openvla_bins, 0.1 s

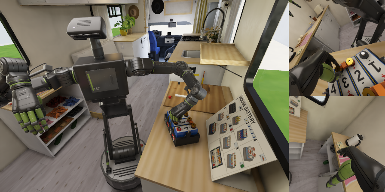R -400 95 521, 6 83 56, 55 44 -71, 96, tips 15 -12 123, 21 106 124, 4 106 125, -13 107 122, -28 104 102. L 197 151 812, 6 83 55, 98 -14 10, 9, tips 15 -30 124, 15 -64 125, 7 -44 70, -10 -42 61, -22 -40 55. Base. Camera 726, -7 -83 -56

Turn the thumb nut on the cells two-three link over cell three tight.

128 128 128 128 128 128 255 128 128 128 128 128 128 128 128 128 128 128 128 128 128 128 128 128 128 128 128 128 0 128 128 128 129 128 128 128 128 128 128 128 128 128 128 128 128 128 128
